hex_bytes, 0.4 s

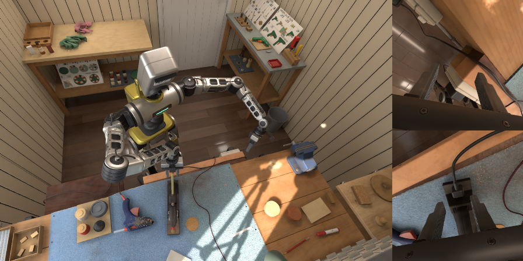R -39 1040 404, 3 96 -26, 100 0 10, 42. L 446 1100 627, -20 92 -33, -59 -38 -71, 60. Base. Camera 2030, 7 83 56, 100 -9 0

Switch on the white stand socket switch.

8008008008008008009EF8075688B48449F3B0D74F800800800
